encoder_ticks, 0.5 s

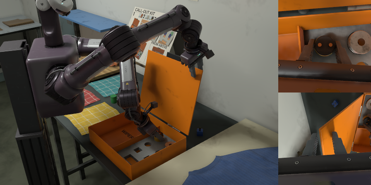R joints 133 29 -121 79 -63 38 30, 612 -128 1134, 24 30 -92, -85 -40 -35, 32. L joints 94 -19 -118 85 -79 -24 32, 450 -91 817, 56 15 -82, 25 -97 0, 43. Torso joints 685. Base. Camera 175 -1244 1646, 15 88 -45, 98 -20 -6
3560,2373,674,2944,1333,2485,2393,32,3120,1826,700,3016,1151,1772,2417,43,685,0,0,2048

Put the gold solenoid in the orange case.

3559,2373,674,2943,1334,2484,2393,32,3119,1825,699,3013,1152,1772,2415,58,685,0,0,2048
